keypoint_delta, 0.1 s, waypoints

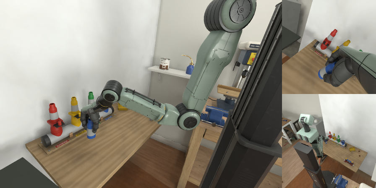R -206 435 548, 0 100 -1, -82 0 58, 28, tips 19 33 148, 31 80 150, 7 80 150, -13 51 68. Base. Camera 610, 4 38 92, 99 -10 0

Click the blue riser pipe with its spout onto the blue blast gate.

R498488525489501511511501495t503524492i498488496m500487495r500500500 B500500500
